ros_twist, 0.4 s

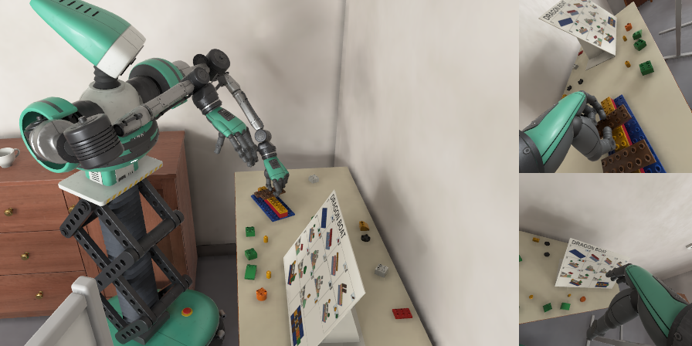R 428 40 1136, 0 -1 -100, 100 0 0, 96, tips 15 -12 123, 21 106 124, 4 106 125, -13 107 122, -28 104 102. L 357 400 783, 0 1 -100, -84 55 0, 8, tips 18 -30 107, 18 -61 108, 7 -45 63, -10 -43 57, -22 -42 51. Base. Camera 1018 -864 1700, -43 75 -50, 87 49 -2

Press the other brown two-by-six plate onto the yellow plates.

right_twist: {linear: {x: 0.000, y: 0.000, z: 0.000}, angular: {x: 0.00, y: 0.00, z: 0.00}}
right_gripper: {position: 0.096}
right_thumb: {thumb_x: 0.000, thumb_y: 0.000, thumb_z: 0.000}
right_index: {index_x: 0.000, index_y: 0.000, index_z: 0.000}
right_middle: {middle_x: 0.000, middle_y: 0.000, middle_z: 0.000}
right_ring: {ring_x: 0.000, ring_y: 0.000, ring_z: 0.000}
right_little: {little_x: 0.000, little_y: 0.000, little_z: 0.000}
left_twist: {linear: {x: -0.017, y: 0.023, z: -0.034}, angular: {x: 0.00, y: 0.01, z: -0.09}}
left_gripper: {position: 0.005}
left_thumb: {thumb_x: 0.000, thumb_y: 0.000, thumb_z: 0.000}
left_index: {index_x: 0.000, index_y: 0.000, index_z: 0.000}
left_middle: {middle_x: 0.000, middle_y: 0.000, middle_z: 0.003}
left_ring: {ring_x: 0.000, ring_y: 0.001, ring_z: 0.003}
left_little: {little_x: 0.002, little_y: 0.002, little_z: 0.004}
cmd_vel: {linear: {x: 0.000, y: 0.000}, angular: {z: 0.000}}
